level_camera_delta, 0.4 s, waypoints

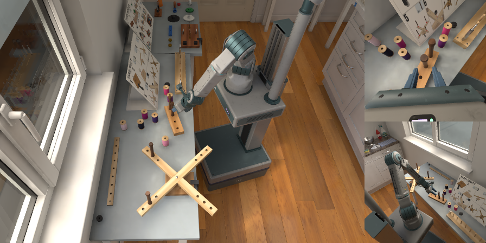R -25 1180 1002, -42 82 40, 69 0 72, 36. Base. Camera 2065, 0 79 61, 100 0 0

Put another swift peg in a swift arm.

R470548528500500500500 B500500500
